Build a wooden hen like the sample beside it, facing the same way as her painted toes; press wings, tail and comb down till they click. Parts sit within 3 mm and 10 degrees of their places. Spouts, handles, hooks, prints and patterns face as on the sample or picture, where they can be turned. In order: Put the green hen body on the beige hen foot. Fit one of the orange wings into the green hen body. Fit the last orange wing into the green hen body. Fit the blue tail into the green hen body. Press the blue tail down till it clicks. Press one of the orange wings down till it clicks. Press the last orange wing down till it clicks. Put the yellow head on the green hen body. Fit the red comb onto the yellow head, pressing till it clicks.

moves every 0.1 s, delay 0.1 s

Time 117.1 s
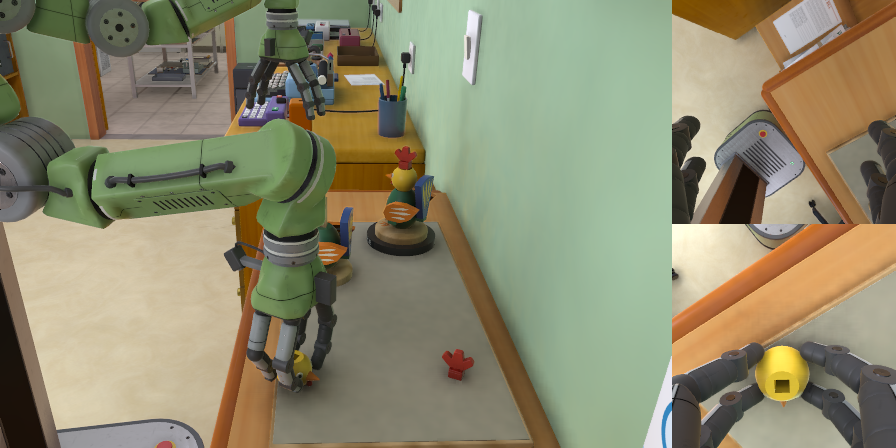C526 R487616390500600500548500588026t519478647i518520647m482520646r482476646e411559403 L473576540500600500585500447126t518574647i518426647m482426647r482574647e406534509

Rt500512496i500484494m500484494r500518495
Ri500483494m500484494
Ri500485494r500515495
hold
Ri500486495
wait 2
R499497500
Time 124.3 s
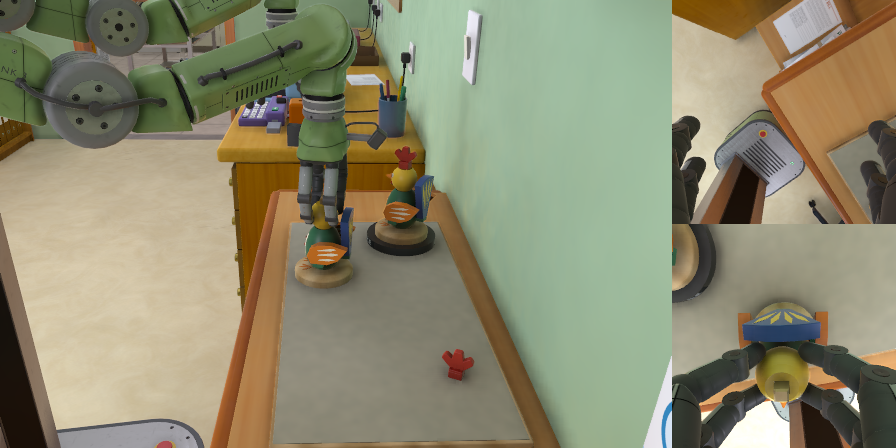C526 R494595455500600502482501402025t519478646i518519646m482519646r482478646e428543416 L473576540500600500585500447126t518574647i518426647m482426647r482574647e405534509

R499500499t499494500i500508500m500508500r500494500
R499495499t499486501i500516501m500516501r500486501
R500488499t499482501i500520501m500520501r500481501
R503478495500501499500t500483501i500519501m500519501r500482501
R507472488499502499500t500490500r500489500
R516474476499503498500m500506500
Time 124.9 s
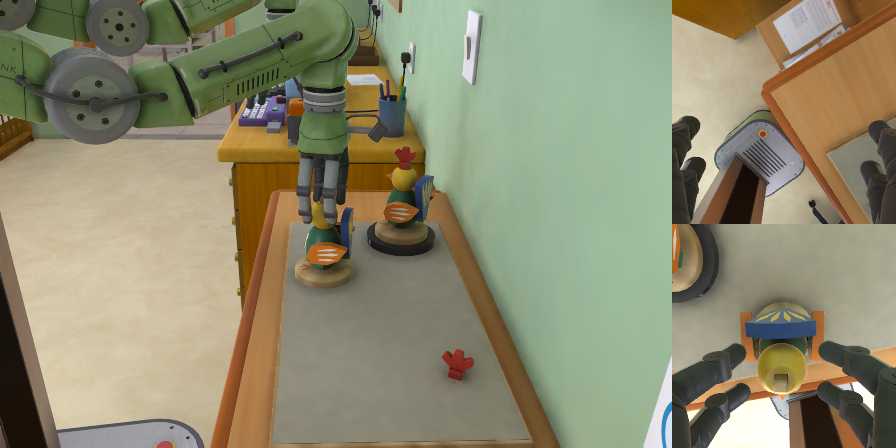C526 R495591454500600502482502402062t518460647i518538647m482538647r482461647e428541416 L473576540500600500585500447126t518574647i518426647m482426647r482574647e405534509

R524484465499504498500
R530496456498505497500
R534504452498506497500
R535513450498506496500
R535518450498506496500
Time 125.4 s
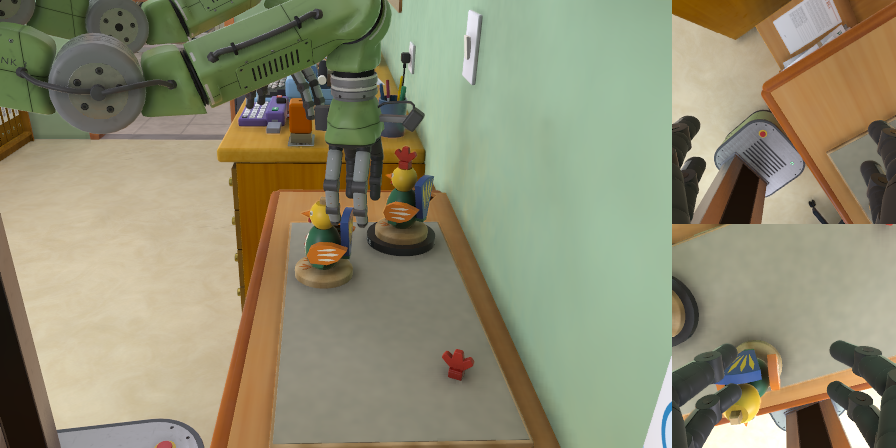C526 R506584439504600499475500403072t518456647i518544647m482544647r482456646e434538413 L473576540500600500585500447126t518574647i518426647m482426647r482574647e405534509

R534523450498506496500
R535525450498506495500
R535526450498506495500
R534526451498506495500
R533524454498505495500
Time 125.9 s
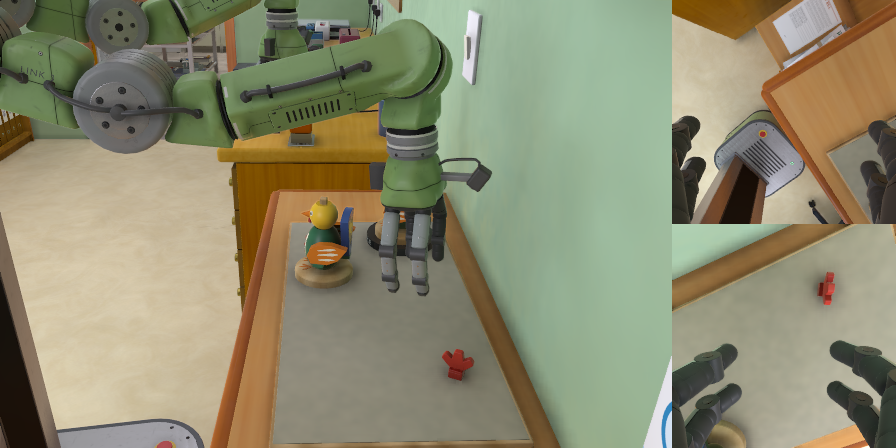C526 R525595413509600496465500406072t518456647i518544647m482544647r482456646e444541407 L473576540500600500585500447126t518574647i518426647m482426647r482574647e405534509

R529521460498505495500
R521515470499504496500
R513510481
R506504492499501498500
R501501498
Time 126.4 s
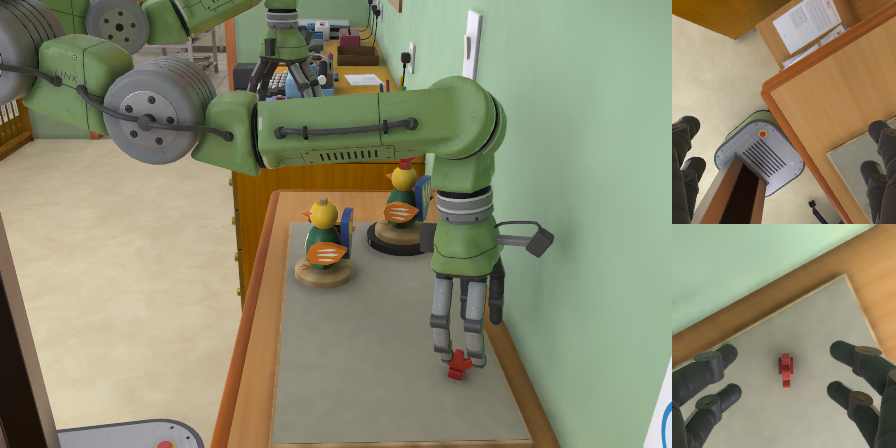C526 R540606392514599493457500410072t518456647i518544647m482544647r482456646e454541401 L473576540500600500585500447126t518574647i518426647m482426647r482574647e405534509

hold
hold
hold
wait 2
R499499501
hold
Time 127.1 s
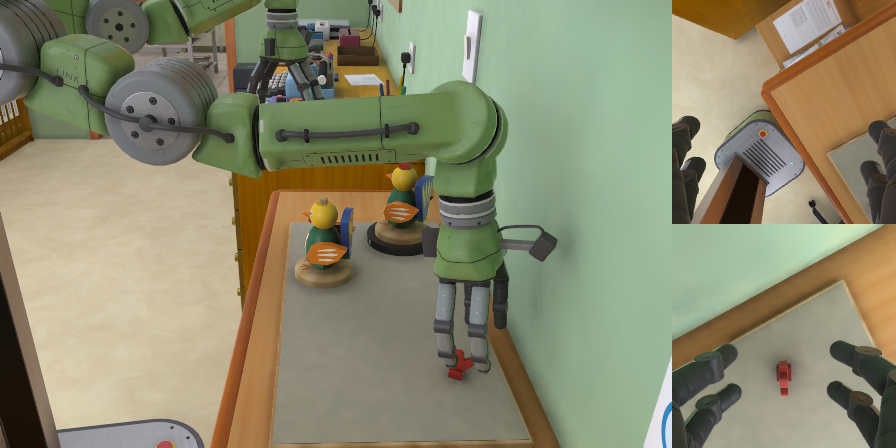C526 R541606392515599492457500410072t518456647i518544647m482544647r482456646e454541401 L473576540500600500585500447126t518574647i518426647m482426647r482574647e405534509

hold
hold
R499503500t500506500i500495500m500495500r500506500
R499508500t500511500i500489500m500489500r500511500
R498514500500499500500t500512500i500488500m500488500r500512500
R499518500t500512500i500488500m500488500r500512500
